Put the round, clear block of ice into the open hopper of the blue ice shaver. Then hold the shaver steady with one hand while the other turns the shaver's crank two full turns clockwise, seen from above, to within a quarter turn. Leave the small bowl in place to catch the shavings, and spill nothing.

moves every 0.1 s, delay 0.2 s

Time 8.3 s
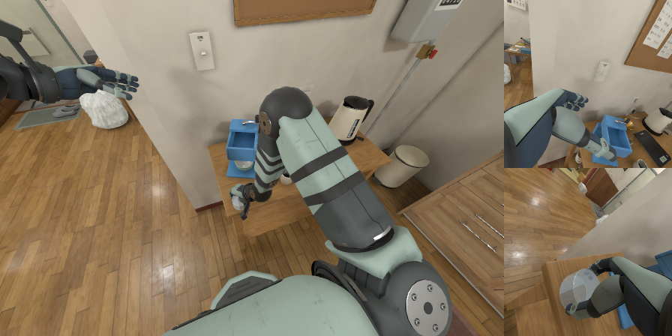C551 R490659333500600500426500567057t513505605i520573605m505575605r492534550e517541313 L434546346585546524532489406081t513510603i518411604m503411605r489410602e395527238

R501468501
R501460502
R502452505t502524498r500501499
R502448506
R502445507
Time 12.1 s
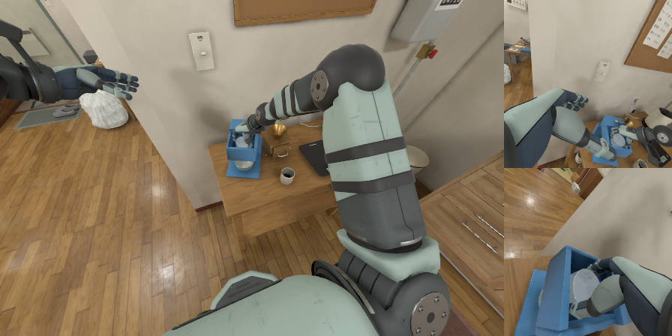C551 R495621377500600500426500567057t513505605i520573605m505575605r491536547e536528312 L434546346585546524532489406081t513510603i518411604m503411605r489410602e395527238

R501504499t500506500i500497500m500497500
Rt500499500i500501500m500501500
hold
Ri500501500m500501500
Rt500499500i500501500m500501500
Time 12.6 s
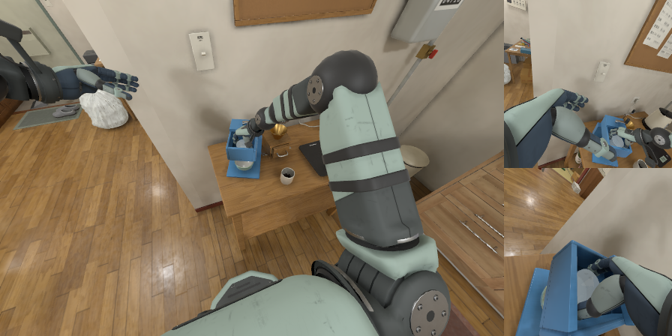C551 R495623377500600500426500567060t513502605i520575605m505576605r491536547e536529313 L434546346585546524532489406081t513510603i518411604m503411605r489410602e395527238

Rt500498500i500503500m500503500
Rt500494500i500507500m500505500r500499502
Rt500495500i500506500r500499504
Rt500498500i500503500r500499504
Rr500499505
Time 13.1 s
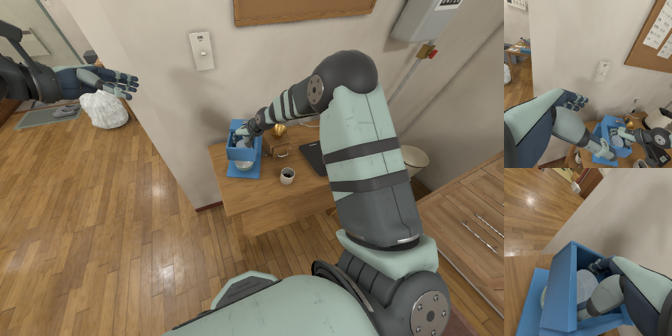C551 R495623377500600500426500567072t513497605i520582605m505581605r492535550e536529313 L434546346585546524532489406081t513510603i518411604m503411605r489410602e395527238

Rr500499504
Rr500500503
Rr500500502
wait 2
R501490499 L502504499503502501500
R501479499 L503510500507504502500
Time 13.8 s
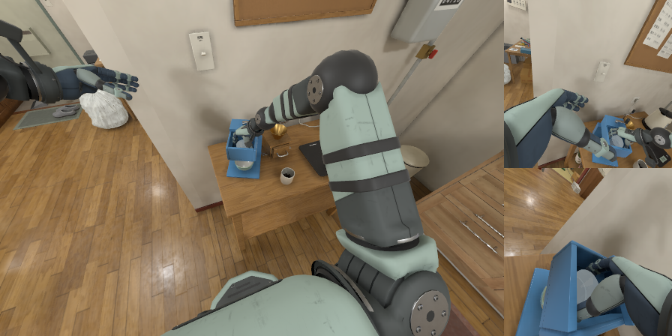C551 R495623377500600500426500567071t513498605i520582605m505582605r492534555e536529313 L434546346585546524532489406081t513510603i518411604m503411605r489410602e395527238

R501469499 L505517500511505502500
R502464499500501501500i500498500m500499500 L506521500513506503500
R506466502501505504500t500503500i500495500m500495500 L508525499515507504500
R511471506501508508500t500507500i500492500m500492500 L511527498517508504500
R515478508501511511500t500510500i500490500m500490500 L513528498517508504500
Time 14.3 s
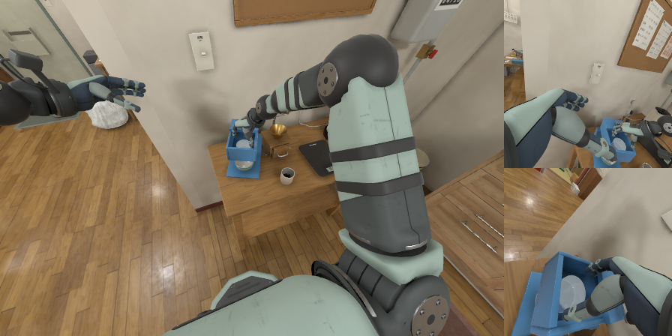C551 R495609378499600500427499568070t513498605i520580605m505581605r492534555e539521307 L436554346586546524524507403081t513510603i518411604m503411605r489410602e390534239

R517483509502512513500t500509499i500489500m500489500 L514529498517507505500
R518485510502513514500t500509499i500493500m500490500 L515529497518506505500
R517485509502513514500t499508500i500495500m500495500 L516529496518505505500
R516487508502513513500t499504500i500496500m500497500 L515529496518504506500
R514489507502513513500t500499500i500499500m500499500 L515529497518504506500
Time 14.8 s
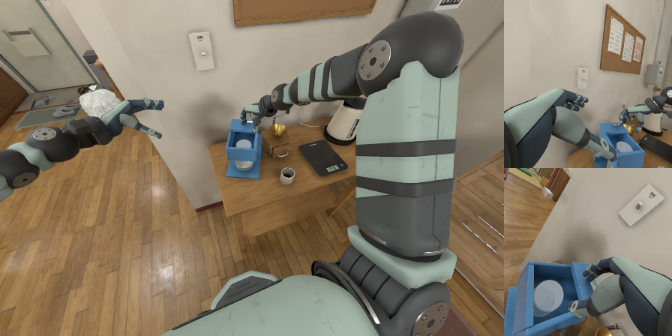C551 R502599383477597506445482582043t513511604i520567605m505566605r492534555e551518305 L443570346585545528509539409081t513510603i518411604m503411605r489410602e386545244

R512492506503513513500t500505499i499497499m500495499 L515530498518503506500
R510496504503512513500t500501500i500499500m500499500 L515530500518501506500
R508499503502512514500t500504500i500497500m500498500 L516530501518500506500
R507500502502513514500t500499500i500500501m500502500 L516530502518499506500
R506502501502513513500i500501500m500501500 L516531504519498505500
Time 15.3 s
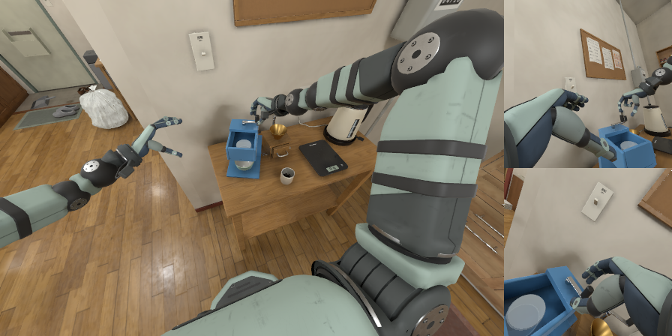C551 R508595387457588518473468591035t513515604i520563605m505562605r492534555e561518305 L450586345582543539499568427081t513510603i518411604m503411605r489410602e387558254

R505502501502513513500t500499500 L516531505519498505500
R505502501502513513500 L517531505518497505500
R505502501502513513500 L518530506518495504500
R505501501502512513500 L519530507518494503500
R505501500502512514500 L520529507518493503500e527550516
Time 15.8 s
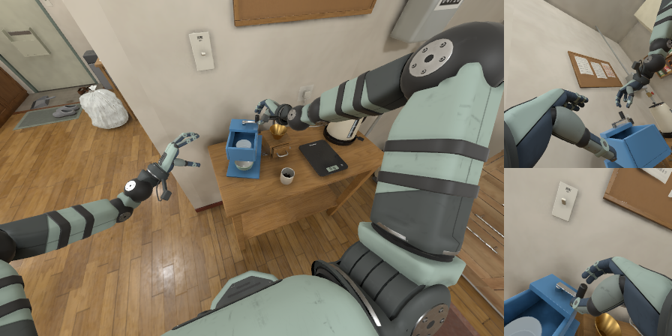C551 R511595389442573536508461592036t513515604i520564605m505563605r492534555e565521307 L460605349575533557494590457081t513510603i518411604m503411605r489410602e395578267

R505502501502513514500 L521528505517492502500e528554509
R504502501502513513500 L521526504516491501500e531556503
R504502500502512512500 L518524503515490500500e533552499
R503501500502510510500 L514520501512490499500e534544498
R502501500501507508500 L511515500509493499500e529533496
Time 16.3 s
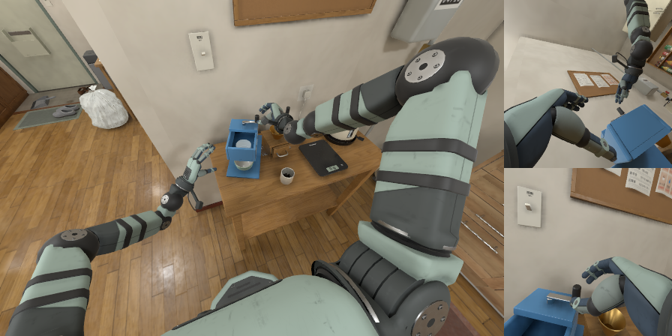C551 R513596390436558551536463586036t513515604i520564605m505563605r492534555e567526310 L470618353565516574495599484081t513510603i518411604m503411605r489410602e410605271

R501499499501505505500 L508509500506495500500e521522496
R501500499501503502500 L504505499503497500500
R500499499
hold
hold
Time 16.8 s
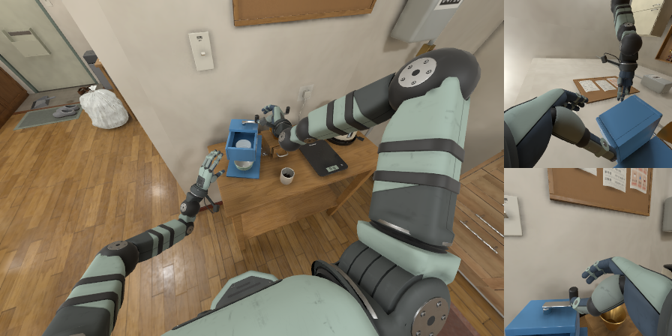C551 R514596391437550559548466581036t513515604i520564605m505563605r492534555e567528312 L474624354557505582497600496081t513510603i518411604m503411605r489410602e419616270

hold
hold
L499498498
L499498497
hold
hold
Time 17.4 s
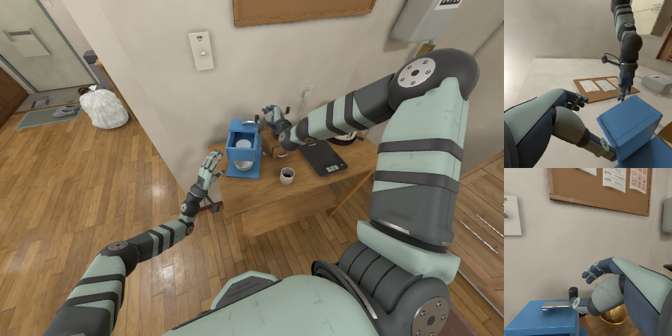C551 R514596391437550559548465581036t513515604i520564605m505563605r492534555e567528312 L474623354558505582497600496081t513510603i518411604m503411605r489410602e419615269

hold
R496502502 L505501505
R492506505 L510503511e519510502
R490509508 L513503515e524511503
R489509509 L513503517
R488508508 L513501518
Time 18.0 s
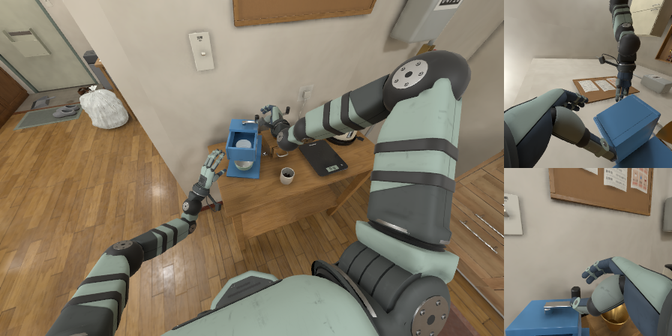C551 R511599393437550559548465581036t513515604i520564605m505563605r492534555e564531314 L477624358558505582497600496081t513510603i518411604m503411605r489410602e425618270

R489508507 L513500516
R490507506 L511500514
R492505505 L508500511
L505500505
hold
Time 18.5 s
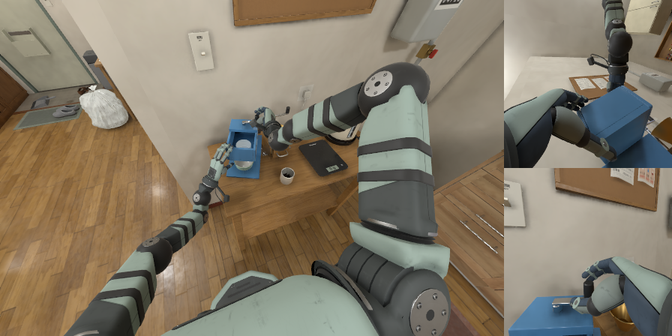C551 R506603397437550559548465581036t513515604i520564605m505563605r492534555e559536318 L483625367558505581497600496081t513510603i518411604m503411605r489410602e444621274

R499499498500500500500
Rt500502500i500499500m500498500 Lt500499500m500502500r500502500
Rt500505500i500495500m500495500 Lt500495501m500505500r500505500
Lt500492501m500508500r500508500
Rt500504500i500495500m500495500 Lt500490501m500510500r500510500
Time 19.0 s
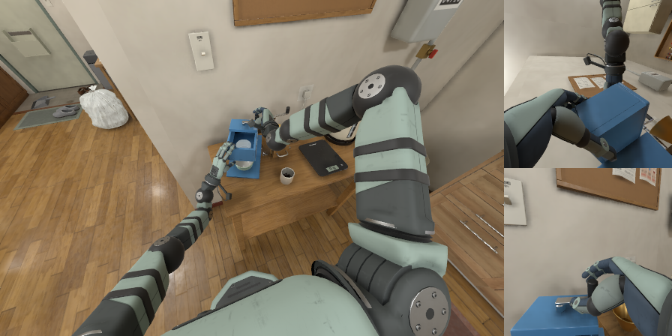C551 R505603398437550559548466581032t513517604i520562605m505561605r492534555e559536318 L484625368558505582497600496081t513508604i518410604m503413605r490412602e445621274

Rt500504500i500495500m500495500 L499498498t500489500m500511500r500503500
Ri500495500m500495500 Lt500495500m500505500r500499500
Rt500504500i500495500m500495500 Lt500496500m500499500
Rt500504500i500495500m500495500 Lt500496500i500503501m500501500r500502500
Rt500504500i500495500m500495500 Lt500489500i500507502m500504500
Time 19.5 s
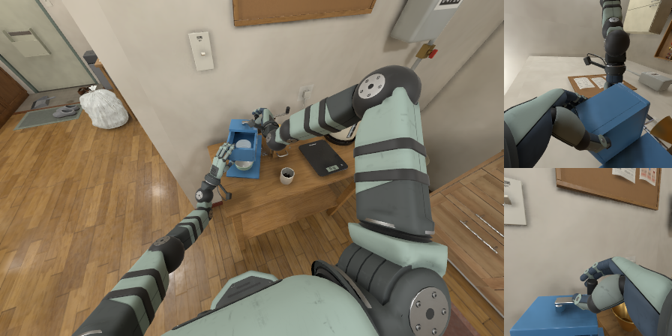C551 R505603398437550559548466581020t513522604i520555605m505554605r492534555e559536318 L484625368558505581497600496068t513497605i518410604m503422605r489416602e445621274

Rt500504500i500495500m500496500 Lt500482499i500511503m500507500r500504501
Rt500504500m500497500 Lt501482499m500507500r500504501
Rt500504500 Lt501480498i499511502m500509499r500505501
Rt500501500 Lr500504501
Rt500506498i499496499m500496498r500500499 Li499510502
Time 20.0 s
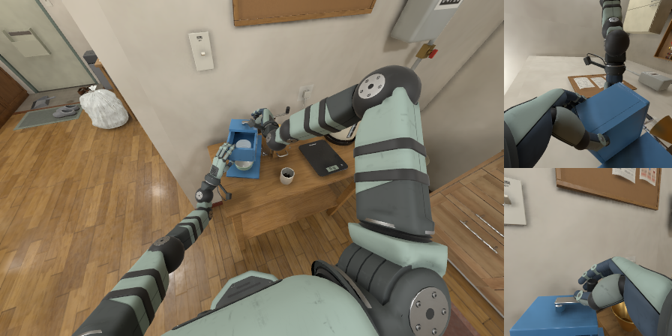C551 R505603398437550559548466581006t513529604i520548605m505548605r492534555e559536318 L484625368558505581497600496062t513494605i518415605m503423605r489416602e445621274

Rt500502500i500499500m500500499r500500501 Li500508502
Rt500505499i500498499m500498499r500500499
Rt501509496i499496498m500496498r500500498
Rt500499500i500501500m500501501r500500501
Rr500500501
Ri501503502m500504502
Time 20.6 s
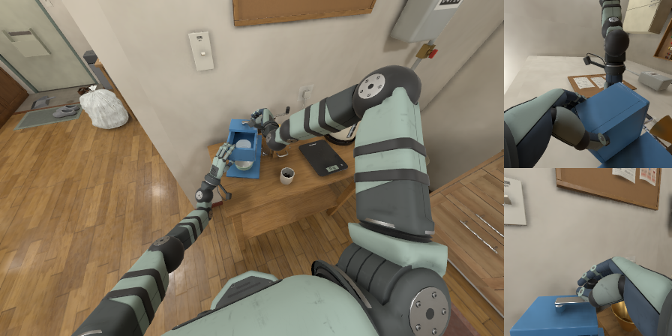C551 R505603398437550559548466581000t513536602i519545604m505545604r492534554e559536318 L484625368558505581497600496062t513494605i518414605m503424605r489416602e445621274

Ri500502501m500502501
Rt500499501
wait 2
R498499493i500499500 L499499497
R496499487 L499500497
R493499482 L499501497
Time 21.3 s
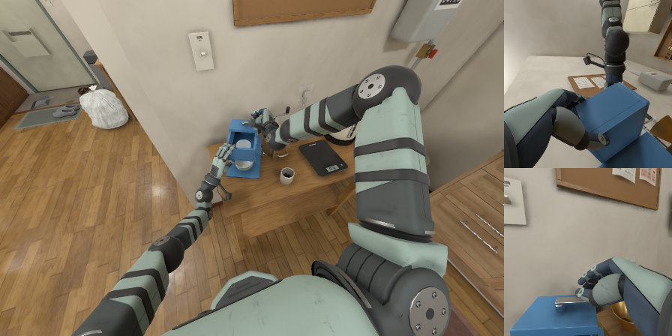C551 R505603397437550559548466581005t513531604i520548606m505548606r492534555e559536318 L484625368558505581497600496062t513494605i518414605m503423605r489416602e445621274

R489499478m500499499
R482499477i500499499 L499501497
R474500479
R469500486m500498500
R467500494
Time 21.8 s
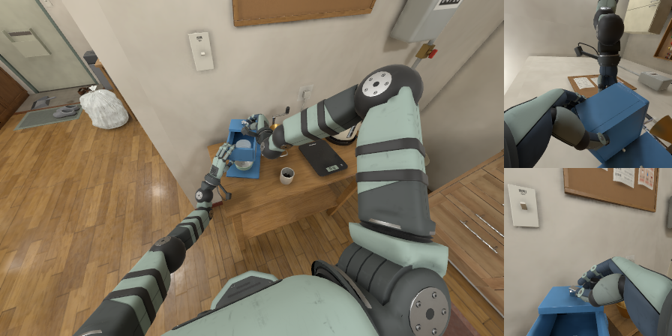C551 R497603387437550559548465581004t513531605i520547605m505549605r492534555e558537319 L484625368558505581497600496062t513493605i518414605m503423605r489416602e446621274

R467499503
R468499511m499500500
R472499519m500501500
R478499524r500500501
R487499529
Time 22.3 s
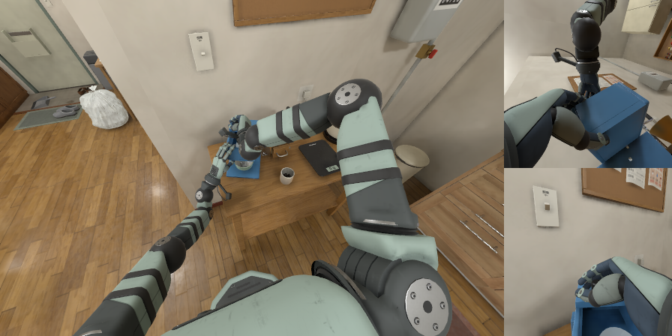C551 R480603392437550559548465581004t513531605i520547605m505547605r492534555e547544323 L484626369558505581497600496062t513493605i518414605m503423605r489415602e447621274

R495499532
R504498532
R511499529 Lt500482498i498510502m501509500
R522499526
R531499521t498504499
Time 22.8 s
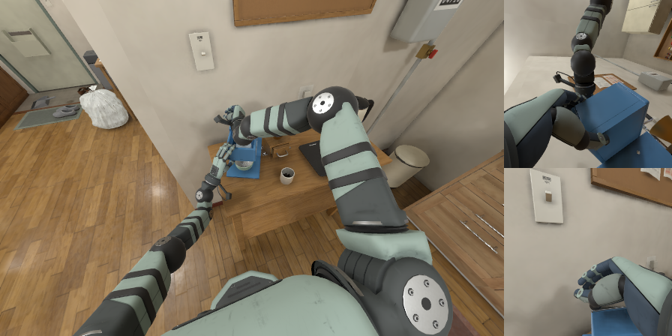C551 R479603407436550559548466581007t514528605i520547605m505548605r492534556e542547324 L485626368558505581497600496062t513493605i518414605m503423605r490415602e447621274

R534498512
R535499504t498503499
R533500495t498503499
R532499487 Lt500483498i500508502m501509500r500504501
R527499479
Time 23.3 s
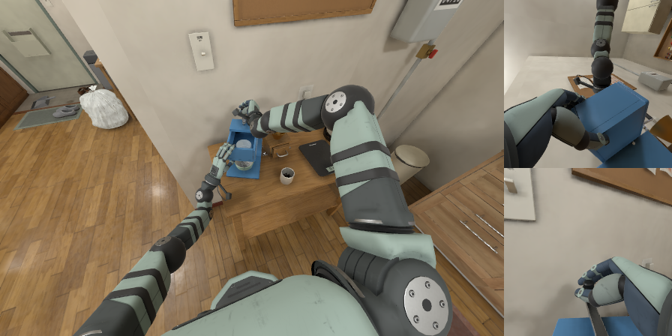C551 R498603412437550559548465580005t513531604i520549605m506549606r492534556e552545323 L484626368558505581497600496062t513493605i517414605m503422605r489415602e447621274

R520500472m500497499
R512500468t500499500i500498500
R504500467t501499500 Lt499485499r500504501
R495500467m499497498 Li499508502
R487499468m499497499
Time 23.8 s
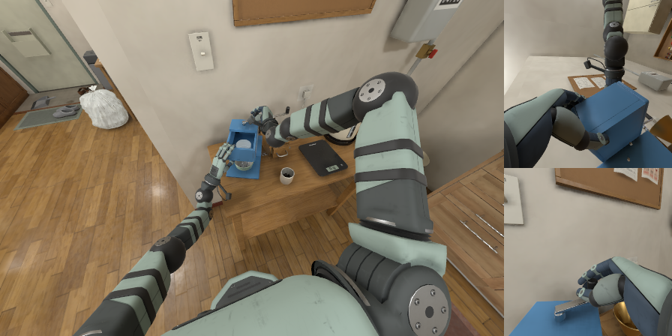C551 R505603398437550559548465581003t512532604i520548605m506549606r492534556e562538319 L484626368558505581497600496062t513493604i518413605m503422605r489415602e446621274

R479499473 Lt499485499i499507502r500503500
R473500479 Lt500483498i499509502
R469500486i500501500 Lt500482498
R466500494 Lr500505501
R466499503t500499501m501500500
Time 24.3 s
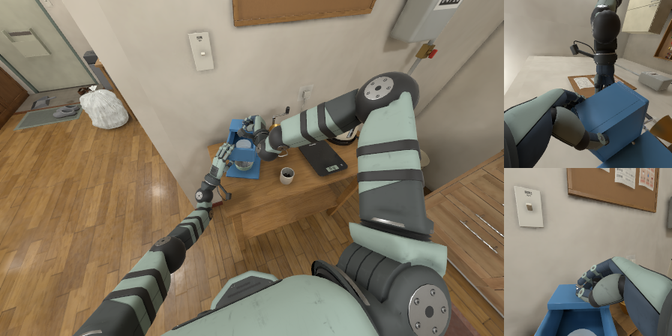C551 R494603386437550559548465581002t512532604i520547605m505546605r492534556e560540321 L484626368558505581497600496062t513493605i517413605m503422605r489415602e446621274

R468499511m501501500
R473499519m500502500
R479499525
R487499529
R495499531
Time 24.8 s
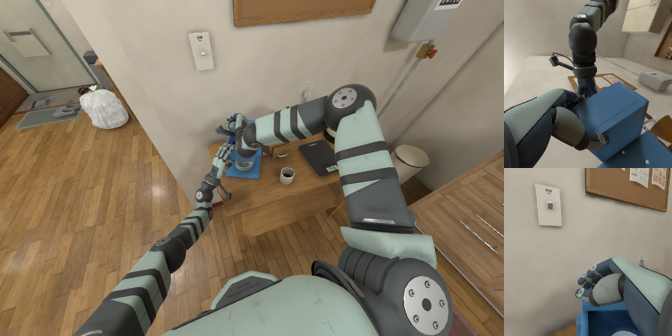C551 R479603394437550559548465581004t512531605i520548605m505547605r492534556e547546324 L484626369558505582497600496062t513493605i517414605m503422605r489415602e447621274

R504499531
R511499529
R521499526500500500500
R529499520t499503499
R534499512
